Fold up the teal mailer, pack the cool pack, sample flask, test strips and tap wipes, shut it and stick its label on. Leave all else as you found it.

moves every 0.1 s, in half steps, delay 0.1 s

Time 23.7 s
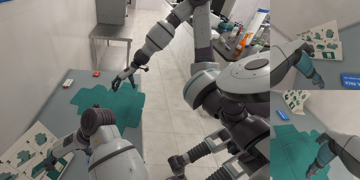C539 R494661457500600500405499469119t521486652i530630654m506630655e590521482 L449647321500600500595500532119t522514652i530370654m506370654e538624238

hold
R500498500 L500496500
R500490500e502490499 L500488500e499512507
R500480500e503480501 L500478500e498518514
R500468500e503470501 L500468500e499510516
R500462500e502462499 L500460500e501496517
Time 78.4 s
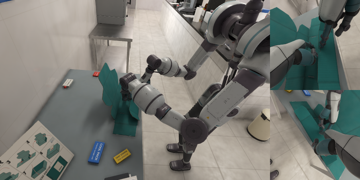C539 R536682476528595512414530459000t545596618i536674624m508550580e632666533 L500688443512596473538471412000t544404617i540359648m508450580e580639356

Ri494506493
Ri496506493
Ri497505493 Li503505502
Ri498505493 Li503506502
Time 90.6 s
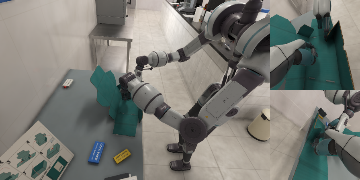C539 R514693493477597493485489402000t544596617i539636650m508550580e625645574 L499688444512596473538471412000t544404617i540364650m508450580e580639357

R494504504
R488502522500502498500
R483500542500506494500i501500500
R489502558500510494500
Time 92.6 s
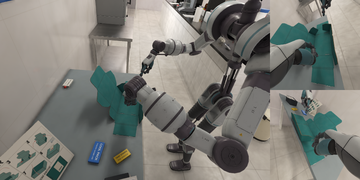C539 R536665516493600493423490436000t544596617i540636650m508550580e656633591 L505661402504599488538487408000t544404617i540364650m508450580e599627321

L512508392518500506500
L509508432512500504500
R502504500500500500500 L506506474
hold
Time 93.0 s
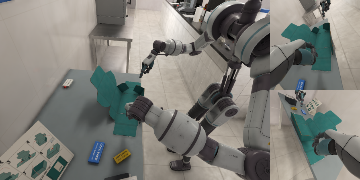C539 R536665516493600494423491437000t544596617i540636650m508550580e656634591 L508662381499600500538500408000t544404617i540364650m508450580e615622308

R500504502
hold
hold
R502502498
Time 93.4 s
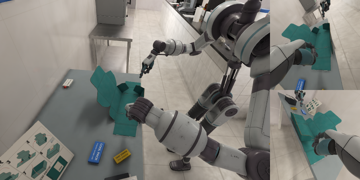C539 R536665516493600494423491437000t544596617i540636650m508550580e657634591 L508662382499600500538500408000t544404617i540364650m508450580e615622308

R504502498 L504504500
hold
hold
hold
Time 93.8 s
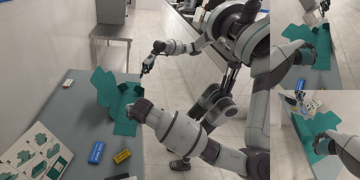C539 R537665516493600494423491437000t544596617i540636650m508550580e657634591 L509662381500600500538500408000t544404617i540364650m508450580e615622308

R478496470506494494500e448528473
R457492439512490488500e393542456
R443490419516486484500e359540448
R443492417518486484500
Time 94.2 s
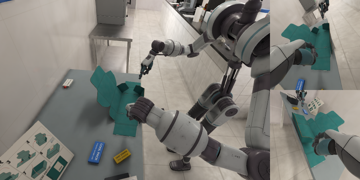C539 R533664510497600497425496434000t544596617i540636650m508550580e647638586 L509662382499600500538500408000t544404617i540364650m508450580e615622308

R443490415518486484500
R441488411518486484500
R437488407518484484500
R435488403520484484500
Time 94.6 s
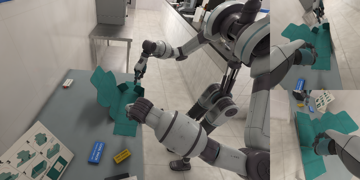C539 R522663494508599511433514427000t544596617i540636650m508550580e617643573 L508662381500600499538500408000t544404617i540364650m508450580e615622308

R435490403520484484500
R435492403518486484500
R441506413516486486500
R461542439510490490500
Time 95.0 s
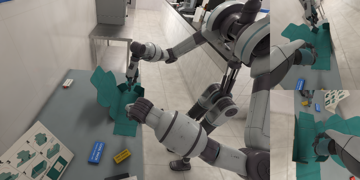C539 R508661474519595526444532424000t544596617i540636650m508550580e588640553 L508662381500600500538500408000t544404617i540364650m508450580e615622308

R480580468506494496500
R494602490
R500598500 L500498502
R504586502
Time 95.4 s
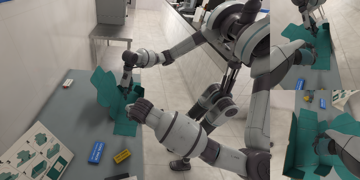C539 R502674466522592533450540423000t544596617i540636650m508550580e581640543 L509662381500600500538500408000t544404617i540364650m508450580e615622308

R502566500
R500546498
R502536500
R504544504
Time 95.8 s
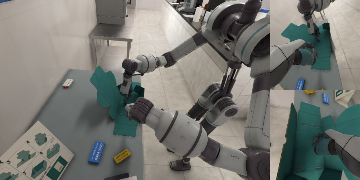C539 R502686465521593531449538423000t544596617i541633651m508550580e585644542 L508662381499600500538500408000t544404617i540364650m508450580e615622308

R504550506i500505498
R504548508i500507498
R506546508i500510497
Ri501511497
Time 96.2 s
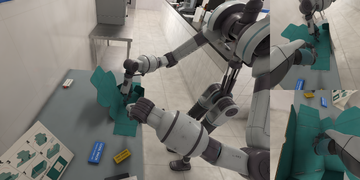C539 R502688465517595525448531420000t544596617i540629651m508550580e588645544 L510662382500600500538500408000t544404617i540364650m508450580e616622308

Ri501512496
Ri501513496 L482506498500502498500
L454534493502510492500
Ri502513495 L426562489502518486500
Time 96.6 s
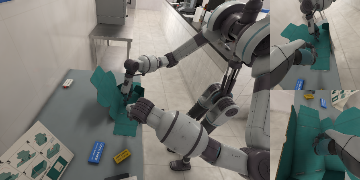C539 R503688465517596523448529420000t544596617i539630652m508550580e590646544 L509663382500600500538500407000t544404617i540364650m508450580e615622309

Ri502513495 L412576487502522482500
Ri503514494 L410576489500522482500
Ri503516494 L410576489500522484500
Ri502517493 L410570493500518484500
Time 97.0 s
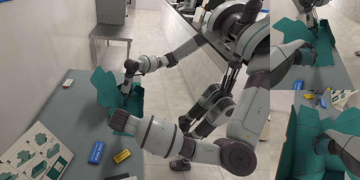C539 R502688465516596523448529420000t544596617i539630652m508550580e590646545 L495677379512599501524498403000t544404617i540364650m508450580e597626321

Ri502518493 L408554503500510482500
Ri502518492 L408540513500504482500
Ri503519492 L420532521502498478500
Ri503520492 L438530525504492474500
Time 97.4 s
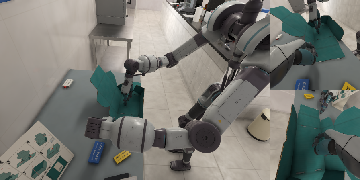C539 R502688465517596524448529420000t544596617i540631651m508550580e589645545 L478689380525597501515498401000t544404617i540364650m508450580e573623341

Ri502521491 L466526529504486472500
R502542500i502520491 L492524528504482472500
Ri501515492 L506524526506480472500
L510522526506480470500
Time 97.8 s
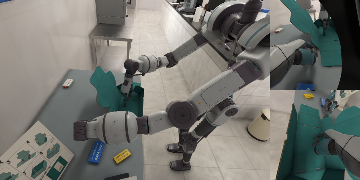C539 R502689466517596524448529420000t544596617i541640649m508550580e589645545 L473693387543590508523498403000t544404617i540364650m508450580e556615359

Ri501512493 L510520530508480470500
Ri501506496 L512522530508482470500
Ri501505496 L516516520504490480500
Ri500505497 L522504508500500492500
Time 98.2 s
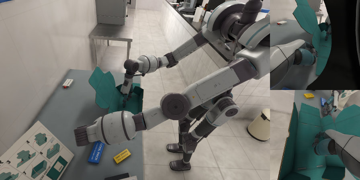C539 R502689465517596524448529420000t544596617i542648644m508550580e590646545 L477697393559578521536498407000t544404617i540364650m508450580e550611370

Ri499502499 L530504492498510502500
Ri498500501 L522498492500520506500
Ri499498501 L514496498498526510500
Ri500498502 L516492508496520514500
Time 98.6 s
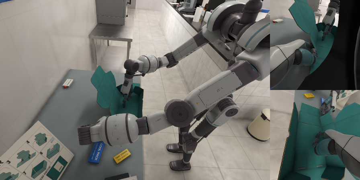C539 R502689465517596524448529420000t544596617i541648644m508550580e590646545 L483696393561578517530496405000t544404617i539363649m508450580e557619364

Ri500497502 L524490508496510518500
Ri498496502 L534488507498500522500
Ri498495503 L536486509500492526500i502500500e599552415
Ri498494503 L538488515498486528500
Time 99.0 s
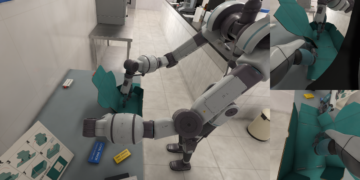C539 R502689465517596524448529420000t544596617i542647645m508550580e589646544 L487694395551586509523496403000t544404617i539364650m508450580e569627353

Ri498493504 L536488519498484530500i502500500
Ri498490504 L532488524496486532500
Ri498489505 L528490526495488534500i501499500
Ri498487505 L522492526495488536500
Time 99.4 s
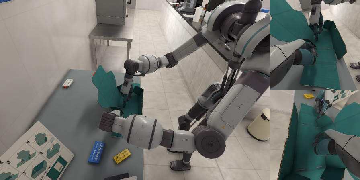C539 R502689464517596524448529420000t544596617i541645646m508550580e589646544 L494691398530595509533499405000t544404617i541365650m508450580e589635338

Ri499488505 L520496526493488534500
Ri498487505 L518496530492490532500
Ri498486506 L517496536492492530500
Ri498485506 L513498542492494526500
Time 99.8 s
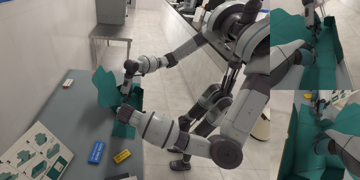C539 R502689464516596524448529420000t544596617i541644646m508550580e589646544 L498689404505600504540502408000t544404617i541364650m508450580e604639331

Ri498484506 L505502546492494522500i500499499
Ri498482507 L495506550494496518500i500498499
L487510548496498518500
Ri498481507 L485512538498500514500i499498499
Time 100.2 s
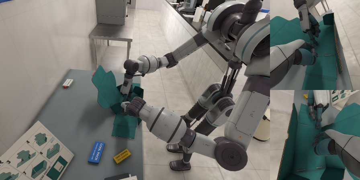C539 R502689464516596523448529420000t544596617i541643647m508550580e589646544 L499688413489599499544504410000t544404617i541365650m508450580e609642332

Ri497481507 L490510520
Ri497480507 L494504506500500502500
Ri497479507
Ri497478507 L500500486502500496500i500499500
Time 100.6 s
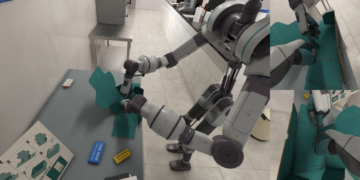C539 R502689464516596523447528420000t544596617i541642648m508550580e589646544 L497689418482598498543506410000t544404617i540364649m508450580e610644335

Ri497477507 L507496458504502484500
Ri497476507 L505496434506504474500
Ri497475507 L491502426510506468500
Ri497474507 L479510434511508466500
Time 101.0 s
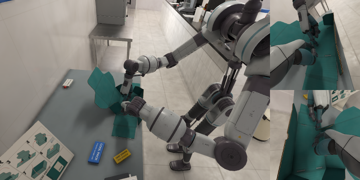C539 R502689464516596523447528420000t544596617i541641648m508550580e589646544 L499688410491600500543504410000t544404617i540363649m508450580e609641330

Ri497473507 L473512446511510466500i500501500
Ri497472507 L491510450508510478500
L531508440502508504500
Ri495471506 L553508439498504518500
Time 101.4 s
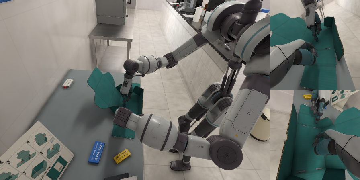C539 R501689463516596523447528420000t544596617i541639648m508550580e589646544 L496690399511599508537503407000t544404617i540364649m508450580e601637330

L537504463500502514500
Ri495473506
Ri497474505
L494506504
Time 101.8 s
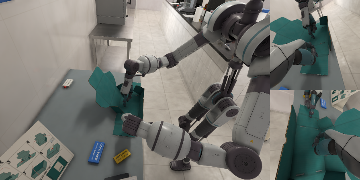C539 R502688463516596524447529420000t544596617i538632650m508550580e589646544 L504690390502600508535507406000t544404617i540364649m508450580e612635322

Ri497477504
Ri496478504
Ri496479504 L496502500
Ri497480505 L494502502
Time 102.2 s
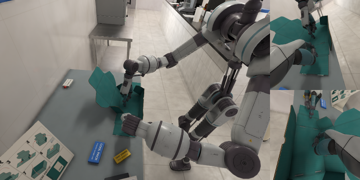C539 R501688463516596523448528420000t544596617i540630651m508550580e589646543 L504691391503600508535506406000t544404617i540364649m508450580e612635322

hold
Ri497481505
Ri497483504
Ri497485504 L500502498500500502500
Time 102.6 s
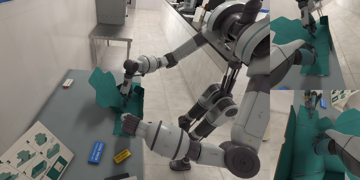C539 R501688463516596523448528420000t544596617i540631651m508550580e589646544 L503690391503600508535506406000t544404617i540364649m508450580e611635322

Ri497486504 L526506472498502514500
Ri497487504 L559510443498502526500
Ri497488504 L589512441498502528500
L601512460496502524500
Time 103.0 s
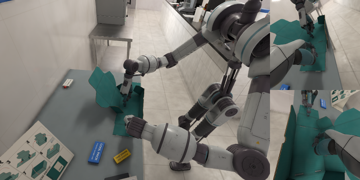C539 R501688464517596523448528419000t544596617i540632651m508550580e589646544 L509691385494600507533508406000t544404617i540364649m508450580e621634316

L590514493494500524500
L570514519492498526500
L543514543490496528500e576510505
L517510554488498532500e556532527
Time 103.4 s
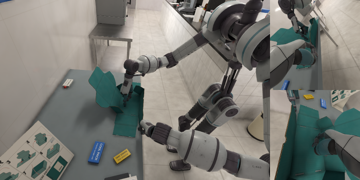C539 R502688464516596523448528420000t544596617i540632652m508550580e589646544 L527693382475597503532511406000t544404617i540364649m508450580e645629307

Ri497488503 L485506542492500522500e514532528
L458504519498504508500e472518516
Ri498489503 L436502505500510500500e440508509
Ri498489503 L434504507502516496500e428504511
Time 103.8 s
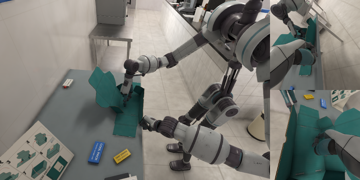C539 R502688464516596523448528420000t544596617i539633651m508550580e589646544 L525694390460592498530510405000t544404617i540364649m508450580e649634311

Ri498490502e488500478 L438502513502518492500e422506515
L440496521502518488500
Ri498492502 L446498529502516486500i499500501
Ri498492502 L449496535504516484500
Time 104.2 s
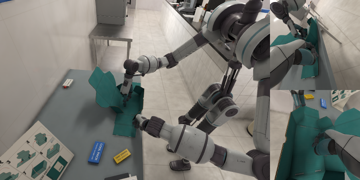C539 R502688464516596524448529420000t544596617i540633651m508550580e589646543 L514694392465594503519510402000t544404617i541365649m508450580e633635314

Ri498492502 L455500541504516482500i499499500
Ri498492502 L461500547502516480500
Ri498493503 L473500548500516484500i499498499
Ri498494503 L483500548500514490500
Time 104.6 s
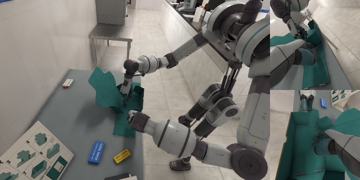C539 R502688464516596524448529420000t544596617i540633650m508550580e589646543 L505693400476597509508511401000t544404617i540365650m508450580e617637322

L495502548500510498500
L503504548500508502500i500498499
Ri498494502 L511504544500508504500i500497499
Ri498494502 L517506540500506504500
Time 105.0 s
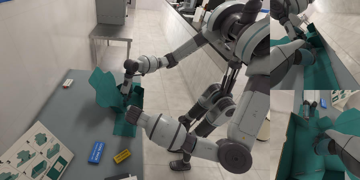C539 R502688464516596524448529420000t544596617i540634650m508550580e589646543 L504692410480597510500510401000t544404617i539365650m508450580e610639328

Ri498495502 L514506526500504502500
hold
Ri498496502 Li501499499
L494504498
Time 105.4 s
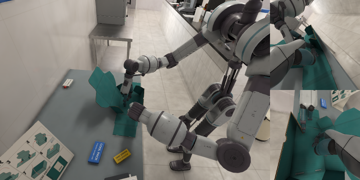C539 R502688464516596524448529420000t544596617i540634650m508550580e590646543 L507693416478597510496510401000t544404617i539363649m508450580e610640329

Ri498496501 L484504482502496496500i501500499
L473502462500494494500
Ri498496501 L475502444500492494500i501501500
R504536508i498496501 L485504440500490494500i501501501
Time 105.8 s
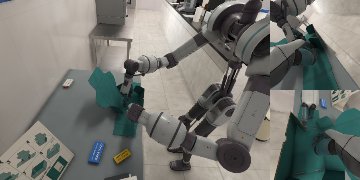C539 R502688464516596524448529420000t544596617i540635650m508550580e590646543 L505692412480597511499510401000t544404617i540363649m508450580e610639328

R506502510 L501508438500488500500
R506458510i498496502 L509502440500486506500i500501501
R500416506 L513486448500484496500
R498390500i501502500 L511464458500480482500
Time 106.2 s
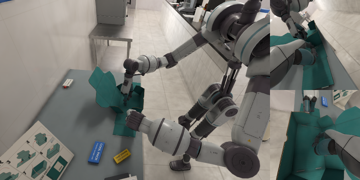C539 R503686466519594528449534421000t544596617i538632651m508550580e588646544 L505693400479597509507511401000t544404617i541364650m508450580e615637322

R506398504506504496500i502504498 L515460466502478470500
R514412512502508498500i502504498 L522460470504476470500
R526444524494516504500 L532454476502470480500
R543480533490524510500 L548452485502466490500
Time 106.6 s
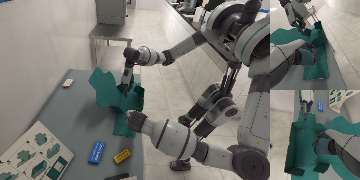C539 R503664467520593530447536424000t544596617i540635650m508550580e581640544 L508684392493599508524510403000t544404617i541364650m508450580e616632316

R553504541488530512500 L558448491500462496500
R553504539486532514500 L558444495500462498500
R551506535486532512500 L554446495500462500500e567474463
R549510535486530512500 L550452497500464500500
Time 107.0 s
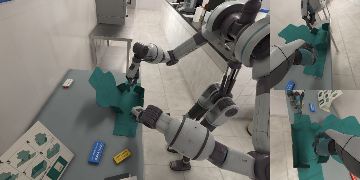C539 R512660473516597518430524433000t544596617i540636649m508550580e595645554 L518672389495600507549509413000t544404617i540364650m508450580e628625307

R547510533486530514500 L534470499500476500500
R544506531488530514500 L514488500500490500500
R530508520492520508500
R512506508
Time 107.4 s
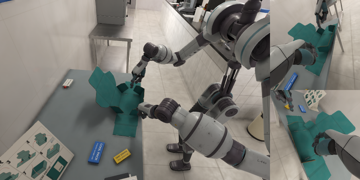C539 R521661479509599505415510448000t544596617i540636649m508550580e614650561 L525664389493600507563509423000t544404617i540364650m508450580e637622302

hold
hold
hold
hold
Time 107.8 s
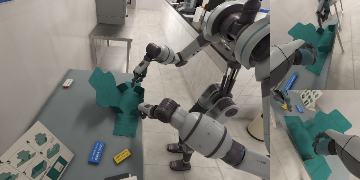C539 R523662480508600504413508451000t544596617i540636649m508550580e618651562 L525665389494600507563509423000t544404617i540364650m508450580e637622303

hold
R502504502 L504504500
hold
L502502500
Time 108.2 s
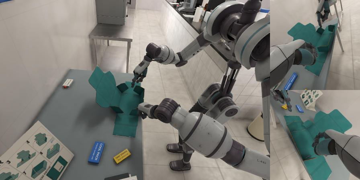C539 R523662480508600504413508451000t544596617i540636649m508550580e618651562 L525665389494600507563509423000t544404617i540364650m508450580e637622303

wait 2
Rt500499502i499500500
Rt499484517i497499502m500498512
Rt492448536i493493504m499511545
Rt485419535i492495504m499546567
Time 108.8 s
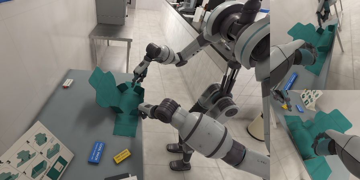C539 R523662480508600504413509451000t544586628i538636651m508547589e618651562 L525665389494600507563509423000t544404617i540364650m508450580e638622302

Rt484422518i493496502m496570555
Rt485445501m498558526
Rt491470496m502537505
Rt495483496m501519500
